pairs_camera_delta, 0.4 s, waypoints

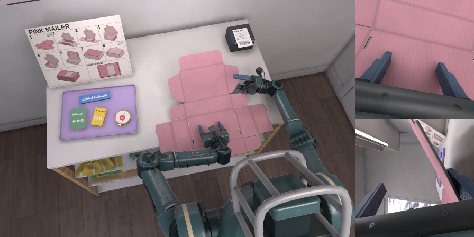R 248 -174 1302, -98 -17 -10, -13 17 98, 110. L 148 36 1312, -16 -53 84, 98 -19 6, 80. Base. Camera 2032, -2 -41 -91

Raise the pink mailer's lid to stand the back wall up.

R: position x=+6 y=+28 z=-32 rotation rx=+14.5 ry=-2.7 rz=-7.6 | L: position x=-1 y=+7 z=+10 rotation rx=-2.1 ry=+0.2 rz=-0.1 | base forward=+0 left=+0 turn_left=+0.0
